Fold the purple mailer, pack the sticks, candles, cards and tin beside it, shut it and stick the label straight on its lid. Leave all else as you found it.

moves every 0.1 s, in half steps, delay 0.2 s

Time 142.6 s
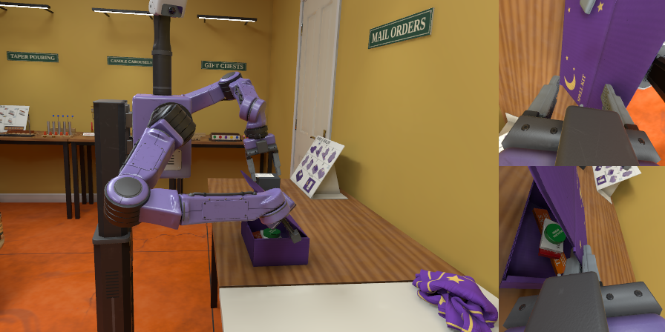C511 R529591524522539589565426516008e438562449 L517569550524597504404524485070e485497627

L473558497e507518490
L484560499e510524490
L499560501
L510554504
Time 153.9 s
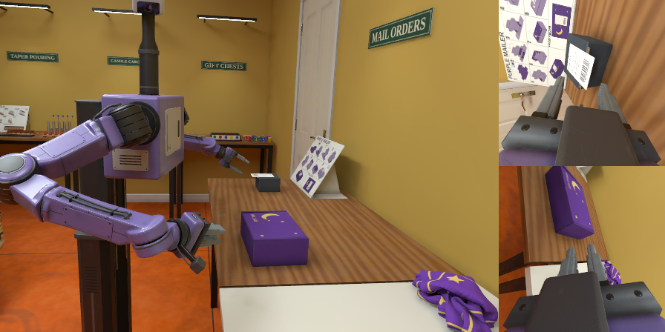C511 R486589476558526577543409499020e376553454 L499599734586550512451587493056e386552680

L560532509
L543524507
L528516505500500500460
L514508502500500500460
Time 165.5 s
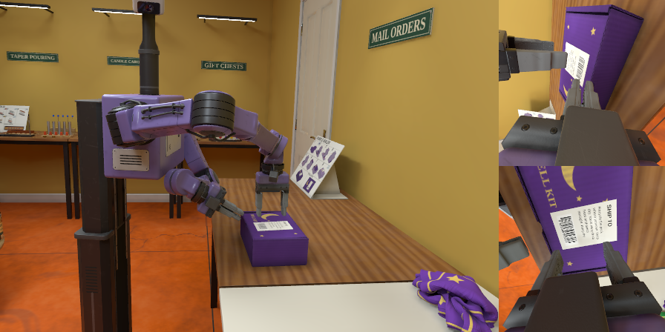C511 R522593533502600501599498516068e482514464 L498597537586550514451587492009e462589611

R541436407499500501508 L541416579501500493530
R536444421 L526420595
R525456438e477494478 L515426604501500499526
R516474463e485504484 L511428609
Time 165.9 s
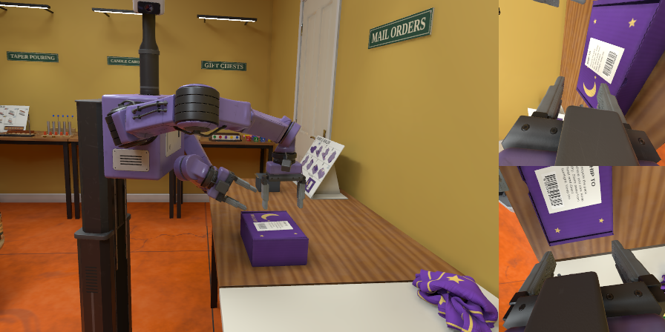C511 R529582516502600501599498516094e474511455 L506584547588546514455589492056e466588616

Re494506492 L512432607501498499512
L512442593
L508456573
L504474545
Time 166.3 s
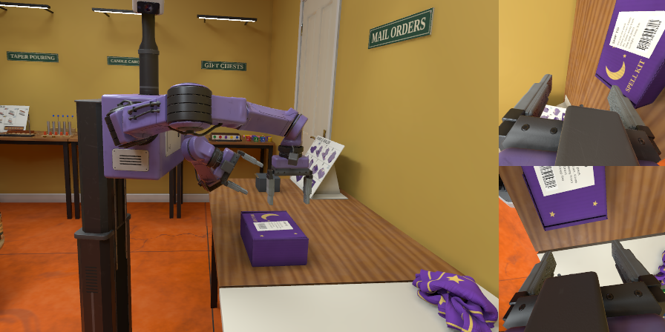C511 R532577510502600501599498516094e471511452 L508572564588546513455589492094e465589628

hold
hold
hold
hold
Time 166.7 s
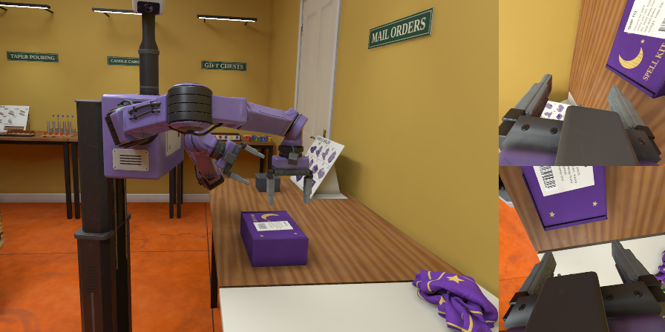C511 R532578510502600500599498516094e471511452 L509567572588545514455589493094e465589634

hold
hold
hold
hold
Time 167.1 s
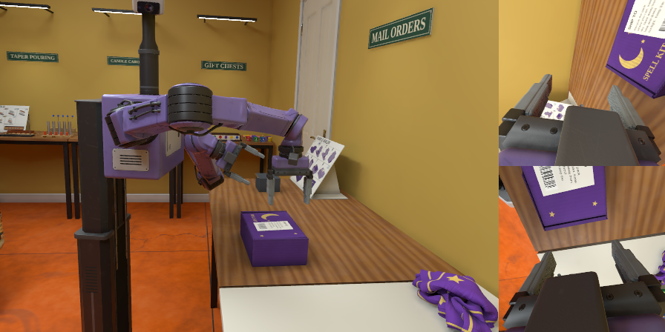C511 R532578510502600500599498516094e471511452 L509567572588545514455589492094e464589634

hold
hold
hold
hold
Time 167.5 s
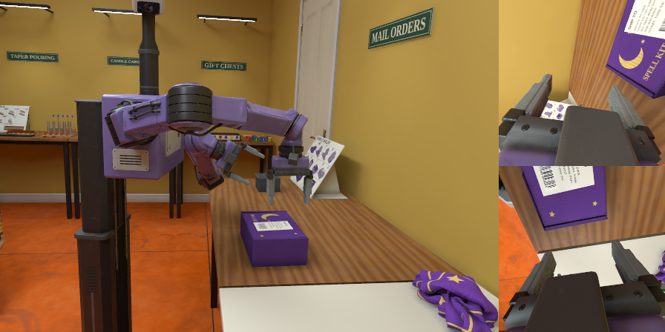C511 R532578510502600500599498516094e471511452 L509567572588545515455589493094e464589634

done
